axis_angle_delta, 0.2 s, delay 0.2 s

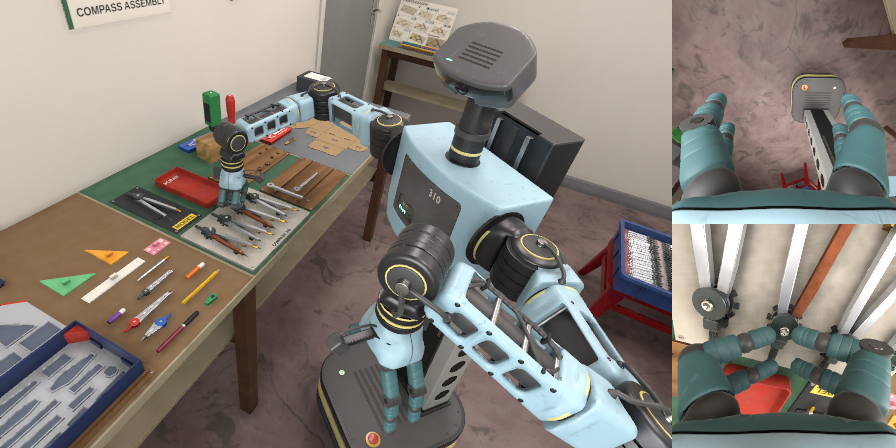R 424 -427 12, 0 0 -100, 50 87 0, 12, tips 19 -14 109, 19 14 109, -19 14 109, -19 -14 109. L 369 289 224, 1 0 -100, 0 -100 0, 112, tips 19 66 131, 19 -66 131, -19 -66 131, -19 66 131. Base. Camera 597 520 731, -37 -69 -62, -91 39 11

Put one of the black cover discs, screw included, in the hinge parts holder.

right position: -0.1 0.0 -0.4; gripper: 1.2; thumb: 0.0 0.0 0.1; index: 0.0 0.0 0.0; middle: 0.0 0.0 0.0; ring: 0.0 0.0 0.0
left position: 0.0 0.0 0.0; rotation: 0.77 -0.63 -0.02 0.1; index: 0.0 0.0 0.0
base: 0.0 0.0 0.0
